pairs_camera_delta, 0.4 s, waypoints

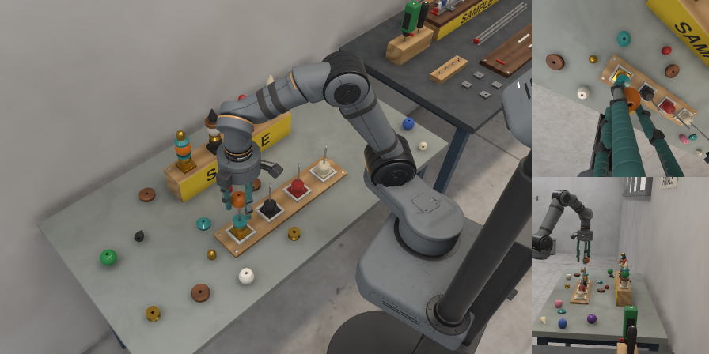R -61 73 1278, 0 65 76, -47 -67 58, 53. Base. Camera 2027, 0 -65 -76

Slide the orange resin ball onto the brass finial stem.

position x=+0 y=+6 z=+8 grip=-4 | base forward=+0 left=+0 turn_left=+0.0
